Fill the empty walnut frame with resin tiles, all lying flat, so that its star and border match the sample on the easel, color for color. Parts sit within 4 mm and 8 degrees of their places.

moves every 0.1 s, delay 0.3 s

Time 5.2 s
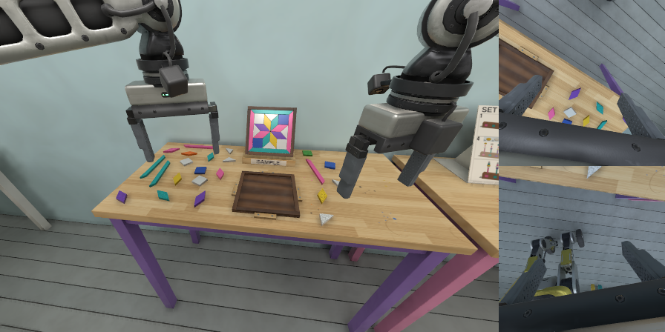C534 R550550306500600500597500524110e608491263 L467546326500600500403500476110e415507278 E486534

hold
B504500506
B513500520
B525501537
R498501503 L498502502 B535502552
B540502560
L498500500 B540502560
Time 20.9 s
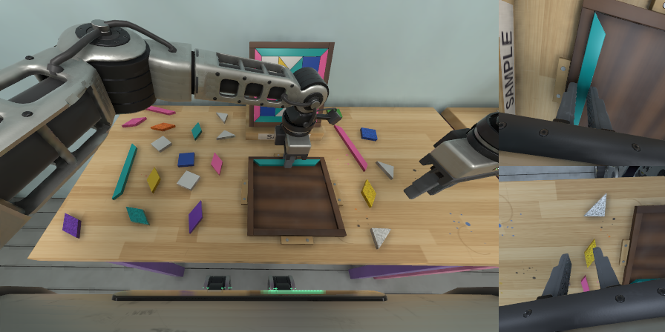C555 R580580288500600500402500481033e611482240 L525604323500600500499500400022e457532307 E500555

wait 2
R499502500500503500514 L500488500
R497504501500508500500 L499476500500500500536
R493510502500520500500 L491467499500502500500
R489517502500532500500e500505522 L480465496500504500500
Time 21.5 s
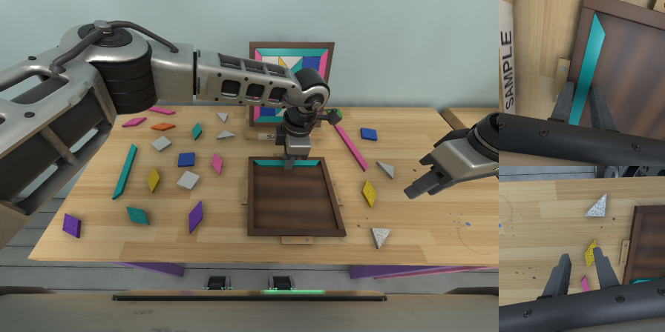C555 R580580288500600500402500482033e611482241 L525604323500600500499500400025e457531307 E500555

R486522503500539500500e500508529 L463475493500507500500
R486524504500543500500e500512531 L449487490500511500500
R486526503500542500500e498513533 L440495489500512500500
R487525503501537500500e499516530 L436499488499513501500
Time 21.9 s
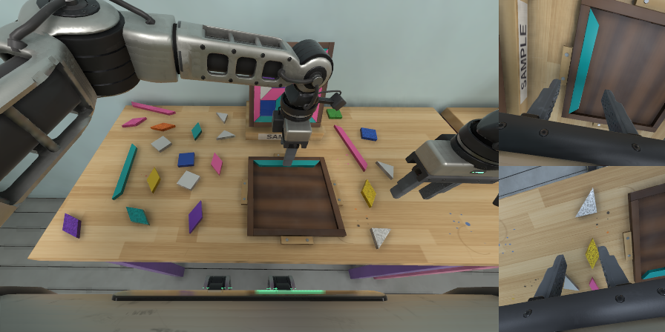C555 R576586289500600500402500518047e610483250 L519590322500600501495501400061e446522308 E500555

R491518502501525500500e502515519 L436501487499513501500
R496510501500514500500e504512508 L436501487499513501500
R499504500500506500500e503507502 L436501487499513501500
L435501487499513500500e443497465
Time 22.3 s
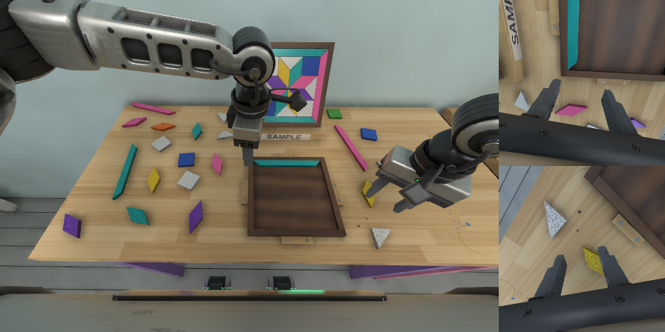C555 R571597290500600500427500568047e610489262 L493588317500600501476501403061e419520304 E500555

L435501487499513500500e444499458
L435500487500513501500
R500500500 L436501487500513501500
L437501487499513501500
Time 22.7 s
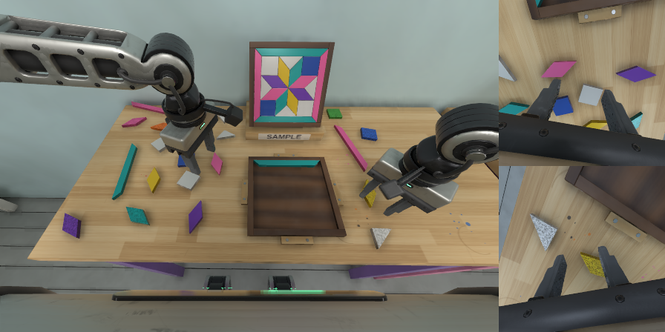C555 R570599291500600500433500574047e611491263 L465588312501600500458501409061e393519288 E500555

L440501488499512501500
L447501490500510501500
L464501493500507501500
L480501496499504501500
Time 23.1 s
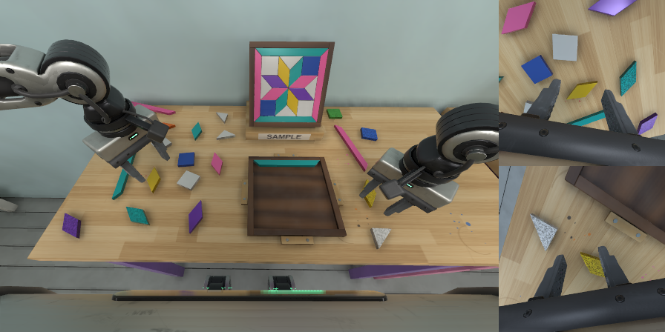C555 R570599291500600500433500574047e611491263 L437587306501600500441501419061e375523265 E500555

hold
hold
L499500500500500500500
hold
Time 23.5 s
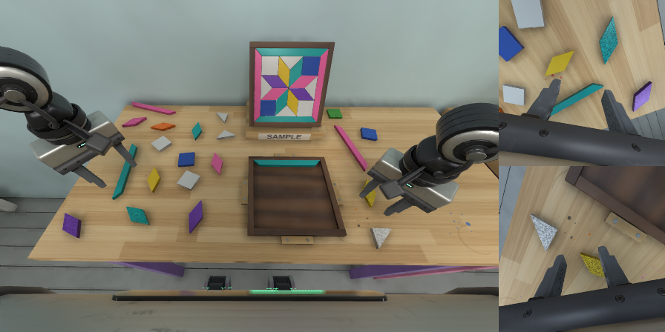C555 R570599291500600500433500574047e611491263 L424588304500600500434500425061e371526255 E500555

hold
hold
hold
B495500500
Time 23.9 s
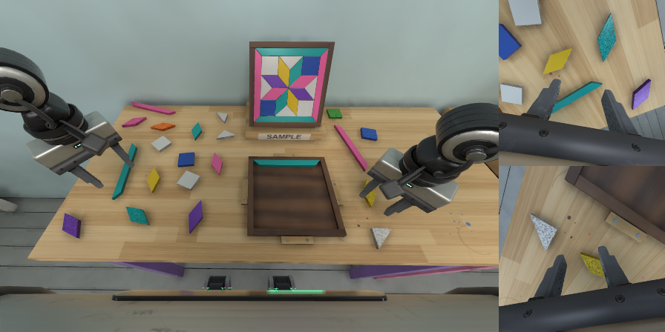C555 R570599291500600500433500574047e611491263 L424588304500600500434500425061e371526254 E500555

B483500500
B470500500
B464500500
B469500500
B484500500
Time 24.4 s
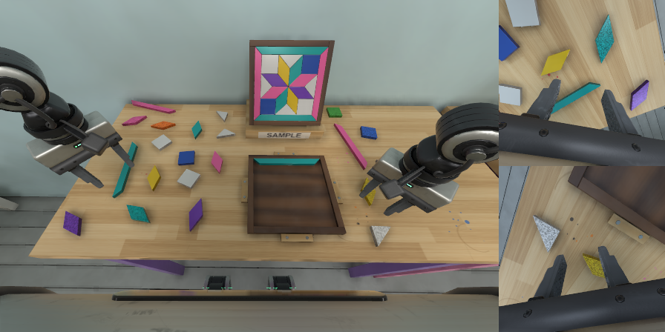C555 R570599290500600500433500574047e611491260 L424588303500600500434500425061e371526252 E500555

hold
hold
hold
hold
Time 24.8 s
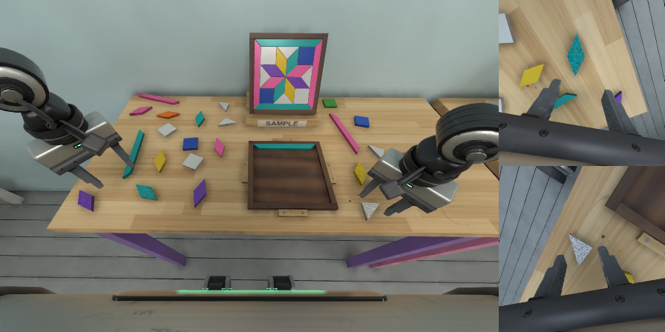C555 R570598291500600500433500574047e611491264 L424588304500600500434500425061e371526255 E500555

hold
hold
R500507500
R500514500
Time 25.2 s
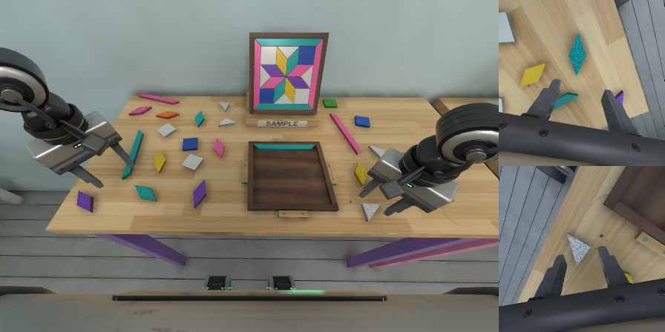C555 R570599291500600500433500574047e611491263 L424588304500600500434500425061e371526254 E500555

R501516501
R501514501
R500509500
R500505500
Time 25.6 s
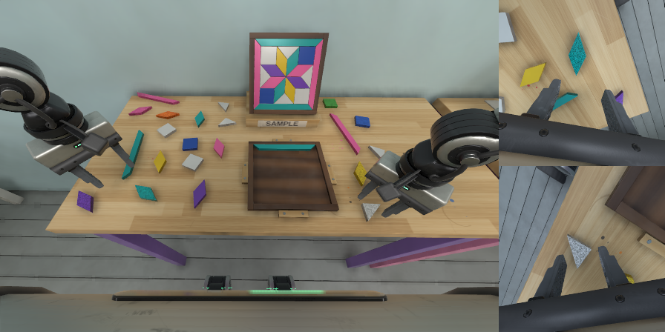C555 R570603291500600500433500574047e611494267 L424588304500600500434500425061e371526254 E500555

hold
hold
R500500500500500500471
hold
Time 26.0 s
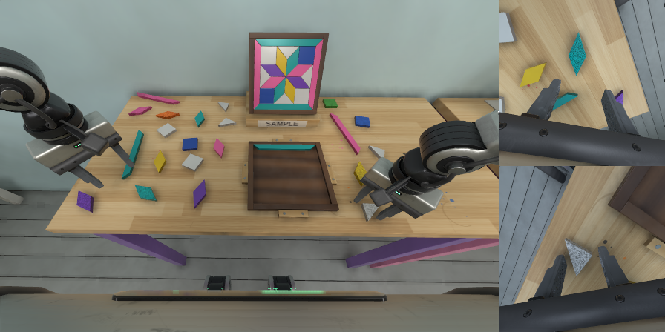C555 R570606291500600500433500574047e611496268 L424588304500600500434500425061e371526254 E500555

hold
hold
hold
hold
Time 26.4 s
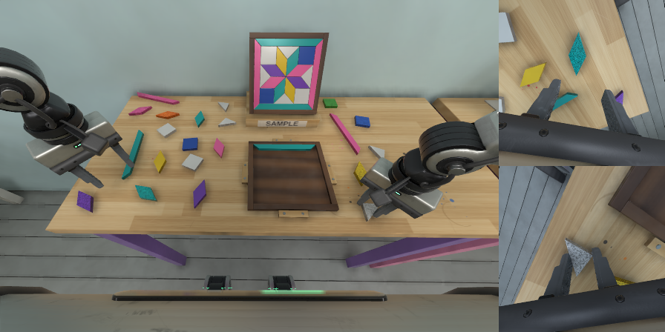C555 R570606291500600500433500574029e611496268 L424588304500600500434500425061e371526254 E500555

Re503503498
Re510511493
Re516518488
Re517521487
Re515521488
R499492500e512513486
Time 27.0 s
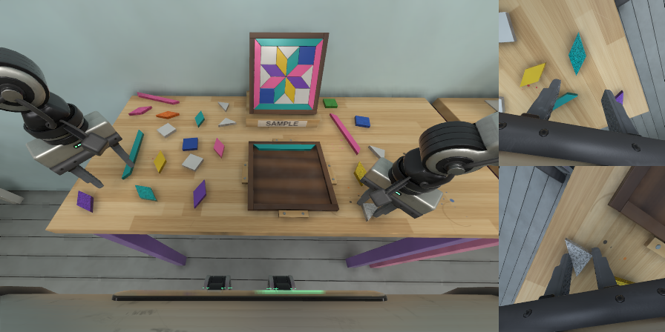C555 R570606291500600500433500574029e614500266 L424588304500600500434500425061e371526254 E500555

R500477500e509501480
R505463501500497500500
R513456502500492500500
R518462501500488500500
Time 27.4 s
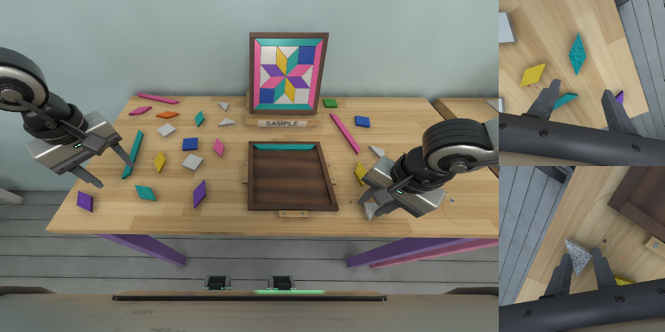C555 R570602291500600500433500574029e620505258 L424588304500600500434500425061e371526254 E500555

R521478496499486499500
R522492493499485499500e509520471
R521497493499484500500e504506475
R521497493500484500500e496485479
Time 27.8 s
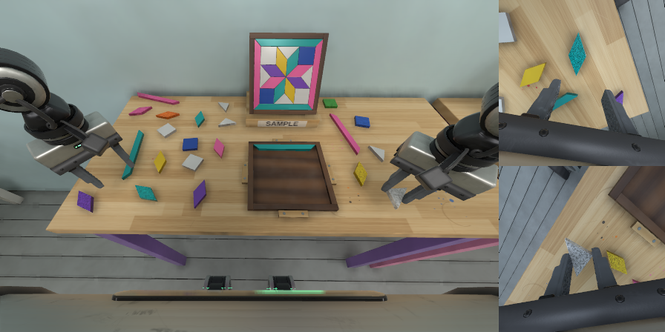C555 R577586291500600500422500562029e625508242 L424588304500600500434500425061e371526254 E500555

R524497490500481499500
R528499485500471500500
R521501489500464500500
R496504507500462500500
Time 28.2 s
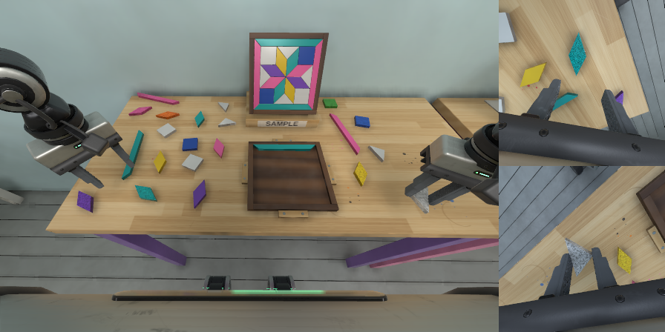C555 R587585287500600500408500540029e624504231 L424588304500600500434500425061e371526254 E500555

R477507519500466499500
R478506518500478500500
R483503511500487500500
R486502509500491500500
